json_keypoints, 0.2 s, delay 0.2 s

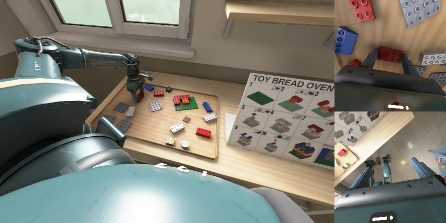R 396 -264 329, 0 0 -100, 0 -100 0, 110. L 403 527 25, -1 0 -100, -94 -33 1, 64. Base. Head 40 48. Camera 90 51 496, 52 43 -74, 64 -77 0
{"right": {"points": [396.3, -263.7, 449.3, 396.3, -198.6, 329.3, 396.3, -328.6, 329.3]}, "left": {"points": [404.1, 527.8, 145.3, 363.9, 513.5, 25.5, 442.9, 541.3, 25.0]}, "base": [0.0, 0.0, 0.000], "head": [0.697, 0.833]}

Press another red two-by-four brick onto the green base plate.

{"left": {"points": [404.7, 527.1, 154.3, 368.9, 514.3, 34.5, 439.1, 539.0, 34.0]}}
